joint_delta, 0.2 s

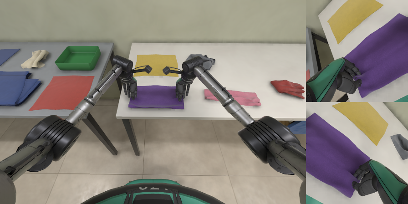R joints 45 19 -39 72 32 -86 28, 541 -142 830, -43 -1 -90, 90 1 -43, 10, tips 16 36 123, 22 62 126, 5 61 125, -14 64 122, -29 68 111. L joints 45 12 -36 68 26 -88 28, 546 105 831, -43 0 -91, -91 0 43, 9, tips 15 -38 123, 22 -62 126, 3 -62 125, -14 -64 122, -29 -68 111. Torso joints 310. Base. Head 0 49. Camera 104 0 1359, 61 0 -79, 0 -100 0

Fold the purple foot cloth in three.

R502499500496500501499535t499480501i499513499m499515500r501511500l502509498 L504497500492500503497537t500522502i499486499m502487499r501491500l501492499 B500500500
